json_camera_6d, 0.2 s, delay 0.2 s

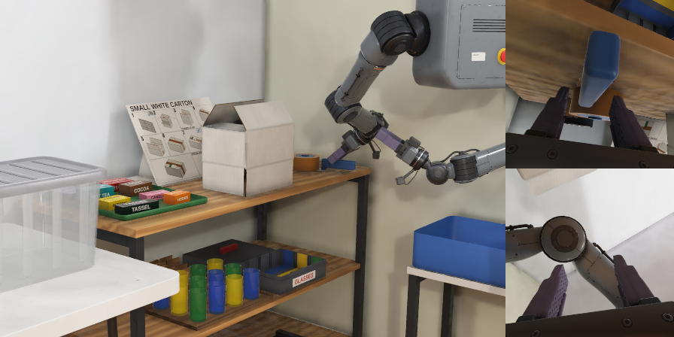R 400 -108 2421, -81 -58 11, -26 17 -95, 60. L 307 -39 2918, -68 58 45, -45 16 -88, 54. Base. Camera 551, 1 -98 -19
{"right": {"position": [0.400, -0.108, 2.421], "rotation": [-0.533, 0.796, 0.287, -0.256, 0.172, -0.951], "gripper": 0.060}, "left": {"position": [0.307, -0.039, 2.918], "rotation": [0.582, 0.799, -0.153, -0.451, 0.161, -0.878], "gripper": 0.054}, "base": [0.000, 0.000, 0.000]}

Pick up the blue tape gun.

{"right": {"position": [0.401, -0.108, 2.421], "rotation": [-0.533, 0.796, 0.288, -0.256, 0.173, -0.951], "gripper": 0.060}, "left": {"position": [0.288, -0.013, 2.932], "rotation": [0.558, 0.815, -0.158, -0.476, 0.159, -0.865], "gripper": 0.014}, "base": [0.000, 0.000, 0.000]}
